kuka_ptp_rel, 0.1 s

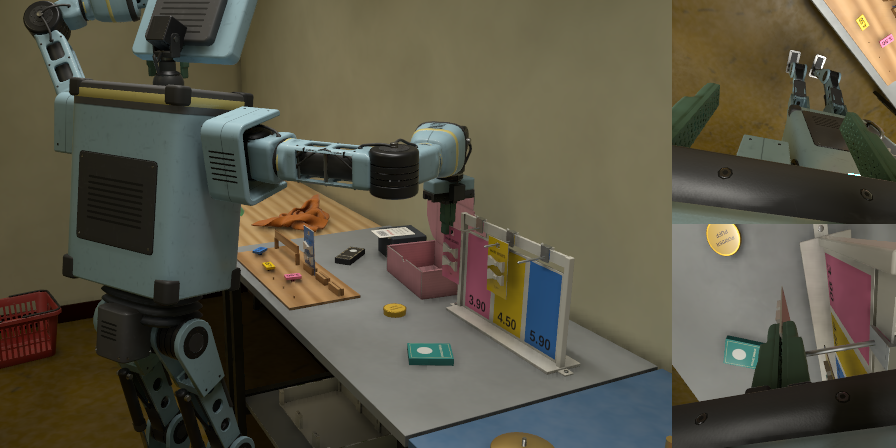R joints 107 93 -96 103 90 -93 -48, 331 -565 233, -1 -1 -100, 85 -53 0, 1. L joints 2 137 50 109 -33 101 -130, 270 247 557, 0 0 -100, 0 -100 0, 110. Torso joints 509. Base. Camera -1227 -1265 747, 80 52 -28, 54 -84 0

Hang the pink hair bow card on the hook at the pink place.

R: PTP_REL {A1 -0.14, A2 -0.68, A3 0.05, A4 -1.38, A5 0.03, A6 0.11, A7 -0.71}
R: GRIP(0.0)
